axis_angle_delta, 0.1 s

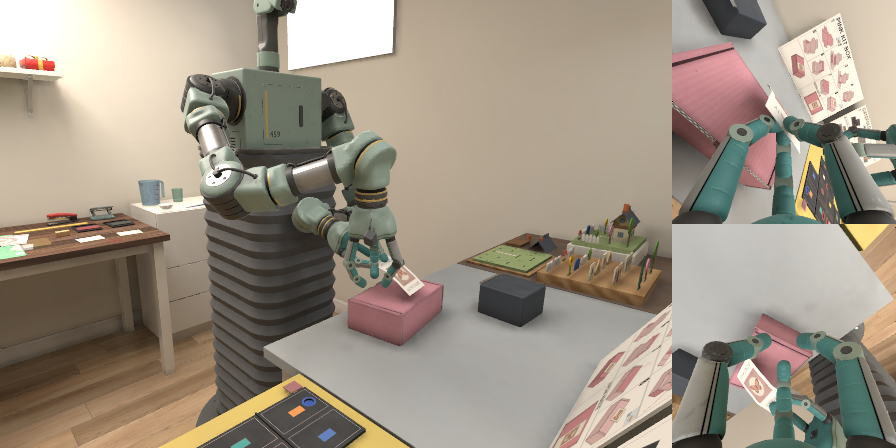R 559 -145 957, -2 11 -99, -99 -14 0, 34, tips 0 -25 147, 22 12 147, -21 12 147. L 477 -20 943, 93 14 -34, 34 5 94, 0, tips 0 7 146, 6 -3 146, -4 -3 146. Base. Camera 1034 -722 1236, -69 69 -22, 70 71 1

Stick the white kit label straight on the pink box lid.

right position: 0.6 -0.1 0.1; rotation: 0.62 0.15 0.77 0.2; gripper: 3.4; thumb: 0.0 0.0 0.0; index: 0.0 0.0 0.0; middle: 0.0 0.0 0.0
left position: 0.1 -0.9 -0.4; rotation: -0.58 0.26 -0.77 0.3; gripper: 3.4; thumb: 0.0 -2.6 -1.8; index: -2.9 1.6 -2.7; middle: 3.1 1.8 -2.9
base: 0.0 0.0 0.0
